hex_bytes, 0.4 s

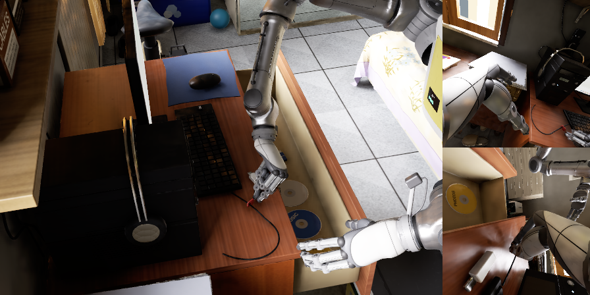R 39 1031 999, -49 76 -43, 66 0 -75, 0, tips 17 42 134, 18 55 135, 7 48 67, -11 46 60. L 159 831 693, -49 60 64, 80 3 59, 104, tips 9 10 133, 25 -112 135, 6 -113 135, -11 -113 131. Camera 1852, -4 65 76, 100 6 0

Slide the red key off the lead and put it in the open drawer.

7755FB76E8F681990BFF08008008008008008008008008008008008007FF8007FF800800800000800800800800800800800800800800800800
